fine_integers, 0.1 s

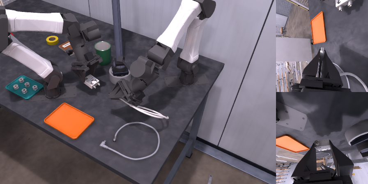R 53 -147 68, 36 27 -89, -64 77 -2, 44. L 218 -57 108, 13 -74 -66, -26 62 -74, 12. Camera 954 -91 844, -70 13 -70, 16 99 2
5342,-14720,6796,-9174,25256,1910,4427,21813,-5733,10764,-4669,28164,-12895,1150

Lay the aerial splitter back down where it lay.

6682,-12862,5754,-9990,24533,2416,3427,21813,-5733,10761,-4668,28184,-12896,149
